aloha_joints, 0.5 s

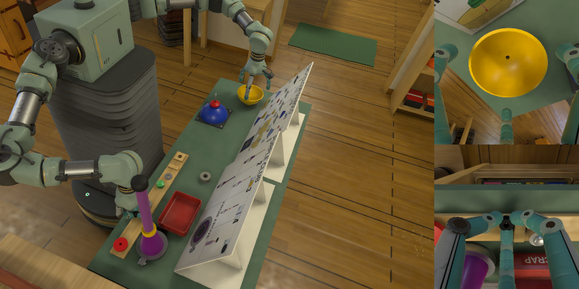R joints 62 69 -72 105 -133 102 122, 430 -420 22, 0 0 -100, 49 87 -1, 12, tips 0 -14 146, 12 6 146, -12 7 146. L joints 95 42 -106 78 -112 94 -83, 577 302 84, 0 0 -100, 0 -100 0, 133, tips 0 75 146, 64 -37 147, -64 -37 147. Torso joints 291. Base. Camera 810 -808 915, -21 64 -74, 92 38 7
[1.659, 0.725, -1.842, 1.362, -1.955, 1.642, -1.444, 0.93, 0.000, 0.075, 0.146, 0.064, -0.037, 0.147, -0.064, -0.037, 0.147, 1.087, 1.213, -1.253, 1.826, -2.325, 1.786, 2.128, 0.08, 0.000, -0.014, 0.146, 0.012, 0.006, 0.146, -0.012, 0.007, 0.146, 0.291, 0.000, 0.000, 0.000]

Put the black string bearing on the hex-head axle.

[1.659, 0.725, -1.842, 1.363, -1.955, 1.642, -1.444, 0.94, 0.000, 0.075, 0.146, 0.065, -0.037, 0.147, -0.065, -0.037, 0.147, 1.136, 1.204, -1.256, 1.858, -2.331, 1.850, 2.101, 0.00, 0.000, -0.012, 0.145, 0.007, 0.006, 0.144, -0.008, 0.004, 0.144, 0.291, 0.000, 0.000, 0.000]
